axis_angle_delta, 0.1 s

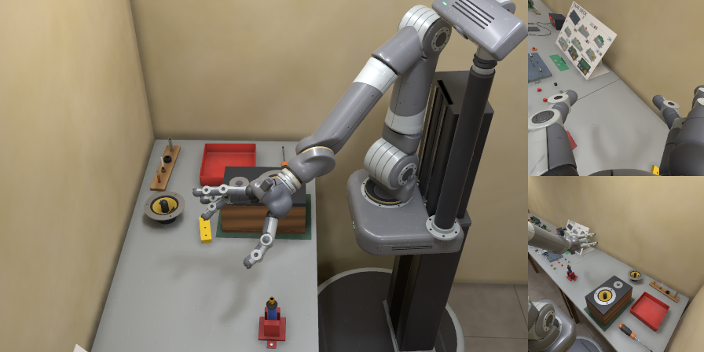R 506 287 302, 77 48 -43, 61 -75 26, 133, tips 0 -80 176, 30 125 157, 0 76 178, -30 125 157. Base. Camera 450 1254 1331, -2 -75 -66, -100 5 -2

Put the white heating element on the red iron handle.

position: 1.6 -4.8 -1.3; rotation: -0.19 0.44 -0.88 7.5; gripper: 11.6; thumb: 0.0 0.7 0.0; index: 0.0 0.0 0.0; middle: 0.0 -1.2 0.0; ring: 0.0 0.0 0.0
base: 0.0 0.0 0.0
